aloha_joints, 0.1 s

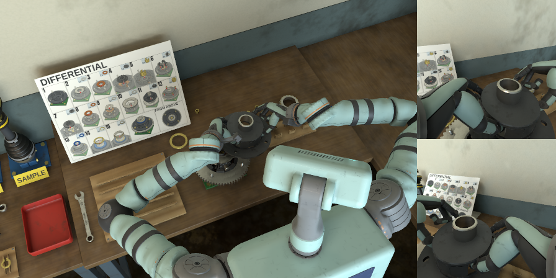R joints 71 77 -50 134 73 -60 117, 488 -103 164, 2 65 -76, 100 -3 0, 36, tips 12 8 104, 13 75 105, 6 38 53. L joints 71 43 -43 126 71 -91 126, 490 -22 168, -1 -65 -76, -100 1 0, 37, tips 12 -5 104, 12 -71 105, 6 -37 53. Torso joints 166. Base. Camera -86 269 1180, 49 -18 -85, -37 -93 -1
[1.236, 0.751, -0.752, 2.196, 1.245, -1.580, 2.196, 0.45, 0.012, -0.005, 0.104, 0.012, -0.071, 0.105, 0.006, -0.037, 0.053, 1.237, 1.345, -0.876, 2.338, 1.276, -1.050, 2.035, 0.45, 0.012, 0.008, 0.104, 0.013, 0.075, 0.105, 0.006, 0.038, 0.053, 0.166, 0.000, 0.000, 0.000]

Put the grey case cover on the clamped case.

[1.211, 0.787, -0.727, 2.227, 1.251, -1.560, 2.179, 0.27, 0.013, -0.035, 0.099, 0.015, -0.042, 0.100, 0.006, -0.037, 0.053, 1.266, 1.319, -0.883, 2.348, 1.277, -1.094, 2.062, 0.27, 0.013, 0.038, 0.098, 0.015, 0.046, 0.102, 0.006, 0.038, 0.053, 0.166, 0.000, 0.000, 0.000]
